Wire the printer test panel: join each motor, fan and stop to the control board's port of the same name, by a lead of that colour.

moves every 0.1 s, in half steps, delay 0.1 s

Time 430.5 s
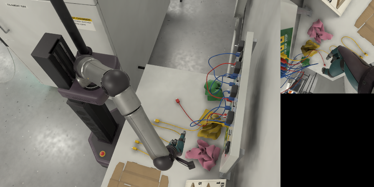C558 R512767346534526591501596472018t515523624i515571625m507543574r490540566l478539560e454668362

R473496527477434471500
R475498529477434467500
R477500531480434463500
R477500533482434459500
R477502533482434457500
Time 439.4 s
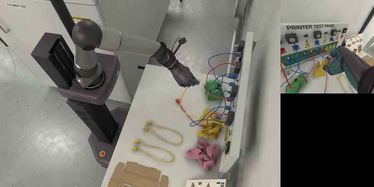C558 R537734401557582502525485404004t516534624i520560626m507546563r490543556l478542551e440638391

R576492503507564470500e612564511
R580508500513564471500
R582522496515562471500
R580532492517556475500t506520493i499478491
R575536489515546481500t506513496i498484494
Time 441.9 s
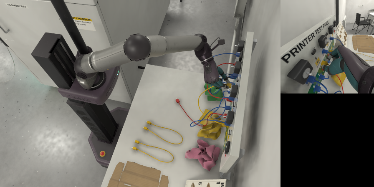C558 R568742397566572477475492404005t517532625i516561626m507546563r490543556l478542551e474665397

R514496491502500500500t499509498
R508496492510502496500i501490497
Rr500500501
R500496496
hold
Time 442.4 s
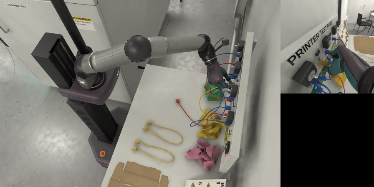C558 R570741396566572479474496403006t515532625i515560626m507546563r490543556l478542551e474666396

Rt502509497m500499501
hold
hold
hold
Rt502510498
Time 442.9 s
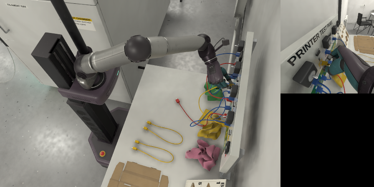C558 R570741396566572479475496403005t516532624i515560626m507544564r490543556l478542551e474666396

R494498500498500500500t502512497i502487496
R490500502492498502500t502514496i502486495
R482500505490498504500t502512497i502488496m500501499r500500499
R472500509492496502500t501509497i501491497
R470498507496496502500
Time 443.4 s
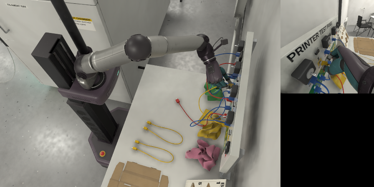C558 R568742397565572477476491403005t516532625i515560626m507545563r490543556l478542551e474665397

Rm500500501r500500501
R488498499t500509498
hold
hold
hold
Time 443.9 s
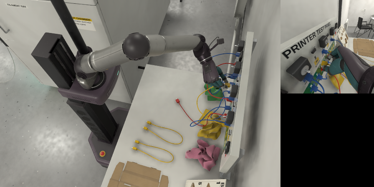C558 R566742398565572477477490403006t516532625i515560626m507545564r490543557l478542551e472663397

hold
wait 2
R506498494506508494500
R516498491512514491500
R522500491512514493500
R520498493508510494500
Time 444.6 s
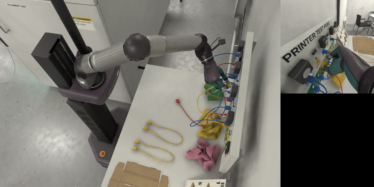C558 R568742397566571477471496404006t516532625i515560626m507545564r490543557l478542551e474665397

R514498493508504496500
R508496492510502494500
hold
R500496496
Rt503511497i502489497
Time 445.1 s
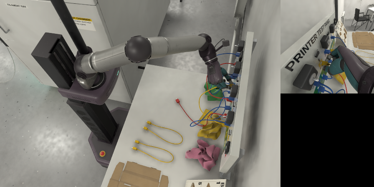C558 R571741396568571479469502405006t515532625i515560626m507545564r490543557l478542551e474666396

Rt503510497i502490497
Rt503511497i502488497r500500499
Rt503513496i502486495m500500499
Rt503514496i502485495
Rt503516495i503483494
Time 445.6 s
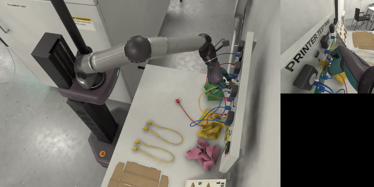C558 R571741396568571479469502405005t516532624i515560626m507545563r490543556l478542551e474666396

Rt503518494i503482493
R500498498
R506498498498502502500
R510500500494506502500i503483494
hold
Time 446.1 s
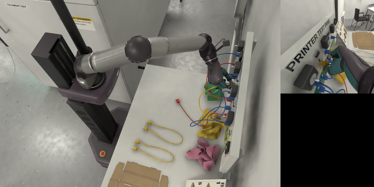C558 R571741396567571478468501405004t515533624i515560626m507545563r490543556l478542551e475667397

hold
R506500498498500500500
hold
hold
hold
